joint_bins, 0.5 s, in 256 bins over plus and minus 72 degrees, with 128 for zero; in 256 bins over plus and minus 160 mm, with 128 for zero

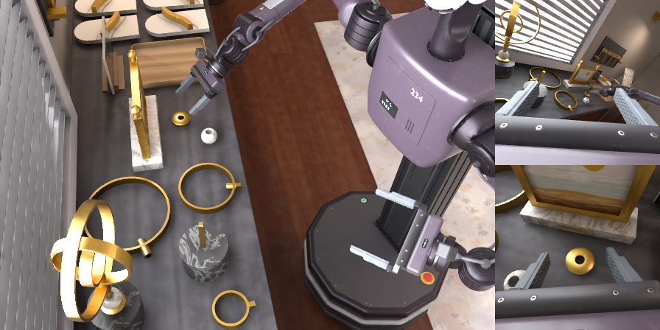R joints 103 110 -122 115 -20 -11 -98, 493 -486 77, 78 0 -62, 1 -100 1, 82. L joints -17 50 51 133 -58 35 -81, 417 218 359, 50 -86 -8, -77 -48 42, 110. Torso joints 631. Camera 875 539 1223, -30 -51 -81, -87 49 1

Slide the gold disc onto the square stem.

128 128 127 127 129 129 128 190 128 128 128 128 128 128 128 255 128
